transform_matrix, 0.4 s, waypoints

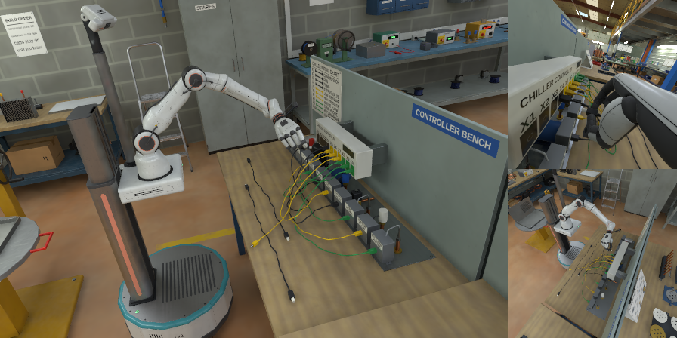R 778 -158 191, 38 -39 -84, -15 -92 36, 2, tips 25 50 154, 25 83 157, 9 65 89, -15 62 79, -32 60 72. Base. Camera 284 -1569 912, 14 87 -47, 97 -22 -11
matrix: 0.911 -0.151 0.384 0.778 0.012 -0.920 -0.391 -0.158 0.413 0.360 -0.836 0.191; gripper: 0.002; thumb: 0.025 0.050 0.154; index: 0.025 0.083 0.157; middle: 0.009 0.065 0.089; ring: -0.015 0.062 0.079; little: -0.032 0.060 0.072
base: 0.000 0.000 0.000

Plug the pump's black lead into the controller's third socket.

matrix: 0.913 -0.080 0.400 0.799 0.077 -0.929 -0.361 -0.157 0.401 0.361 -0.842 0.191; gripper: 0.000; thumb: 0.025 0.059 0.150; index: 0.027 0.075 0.153; ring: -0.015 0.062 0.078; little: -0.031 0.059 0.072
